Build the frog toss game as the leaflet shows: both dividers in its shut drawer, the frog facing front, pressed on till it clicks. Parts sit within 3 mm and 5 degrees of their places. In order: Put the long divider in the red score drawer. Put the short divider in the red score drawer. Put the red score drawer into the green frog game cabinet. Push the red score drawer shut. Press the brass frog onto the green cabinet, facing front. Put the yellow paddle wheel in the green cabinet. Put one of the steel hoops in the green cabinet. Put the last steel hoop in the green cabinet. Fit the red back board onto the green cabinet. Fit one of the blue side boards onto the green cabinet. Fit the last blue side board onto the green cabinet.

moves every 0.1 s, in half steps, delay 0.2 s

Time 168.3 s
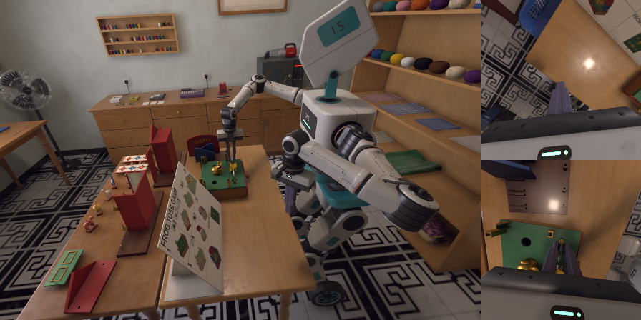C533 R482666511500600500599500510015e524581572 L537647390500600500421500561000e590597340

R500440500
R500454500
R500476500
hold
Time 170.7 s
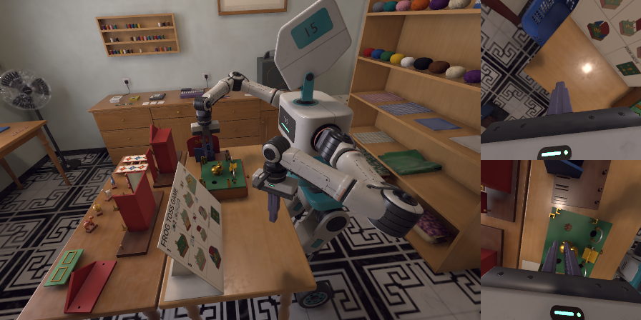C533 R455651496500600500598500520015e492576561 L522647381500600500415500553000e580597337

hold
hold
hold
R497478505500504500500
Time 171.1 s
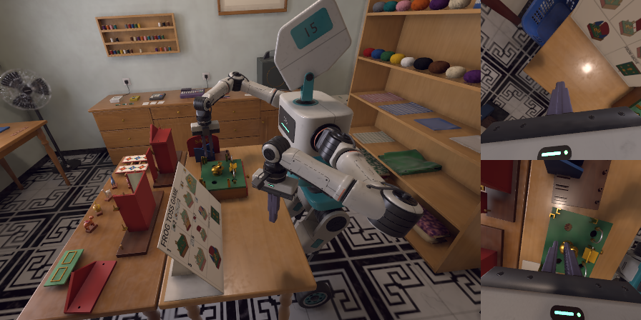C533 R455651496500600500598500520015e492576561 L522647381500600500415500553000e580597337

R495456515500510500509
R486454533500522500500
R477468554500534500500
R468482576500548500500
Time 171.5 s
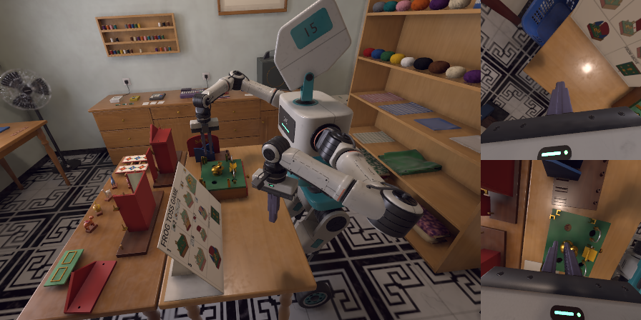C533 R454645498500600500599500515015e493573563 L522647381500600500415500553000e580597337

R460494592500560500500
R455498603500566500500
R452496608500570500500e522502536
R453496611500572500500e519500530
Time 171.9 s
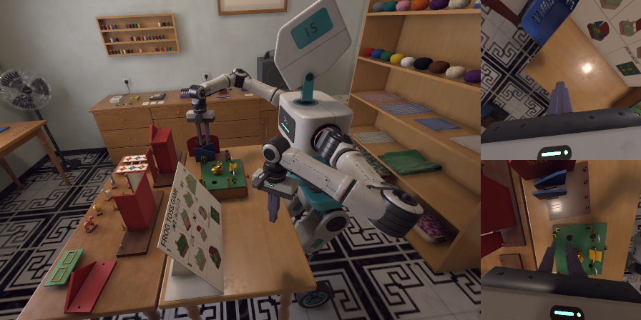C533 R447641515500600500597500476024e498574572 L522647381500600500415500553000e580597337

R453496611502570501500
R453498611502570501500
R455498607502570501500
R459498596502562501500
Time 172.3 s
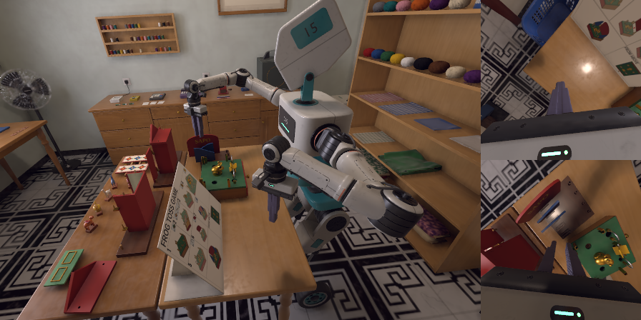C533 R435640542500600499566500425024e501576578 L522647381500600500415500553000e580597337

R464502585502554501500
R470516568502544501500
R477532549502532501500
R487542527502518501500
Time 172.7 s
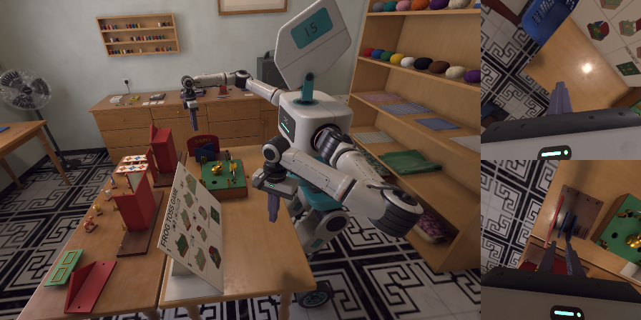C533 R427641560500600500532500405024e500578578 L522647381500600500415500553000e580597337

R494542513
R498526504500502500500
R500510500
hold
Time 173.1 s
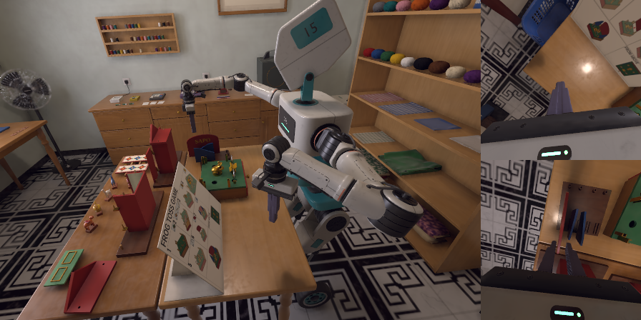C533 R425649565500600500521500402024e499582578 L522647381500600500415500553000e580597337

hold
hold
hold
R500502500
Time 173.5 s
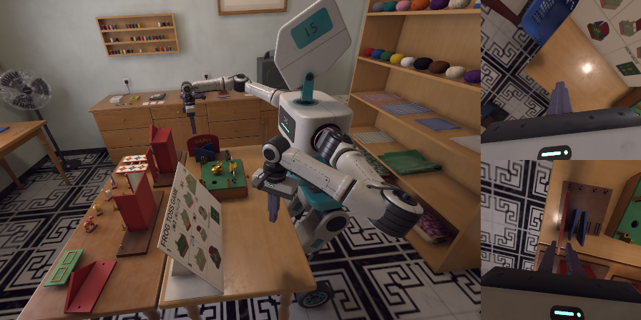C533 R425649565500600500520500402024e499582578 L522647381500600500415500553000e580597337

R501520503
R503538504
R503546504e502510505
R501546503
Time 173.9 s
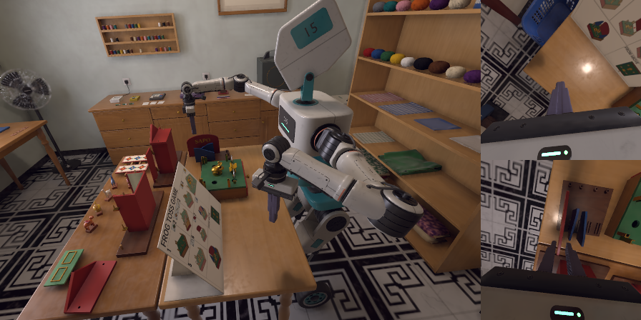C533 R425652565500600500521500402024e499584579 L522647381500600500415500553000e580597337

R500544500
R500542500
R498538499
R500534500500500500476
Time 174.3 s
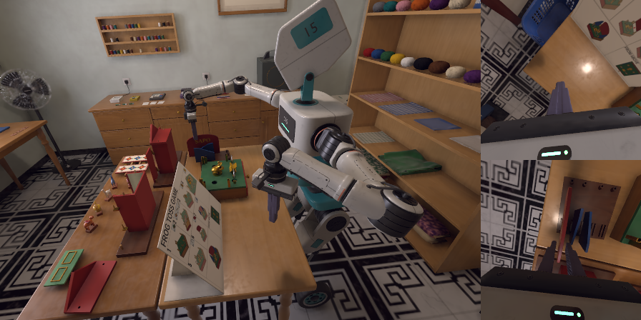C533 R425663566500600500521500402024e498587579 L522647381500600500415500553000e580597337

R500522500
R500508500
hold
R500500500
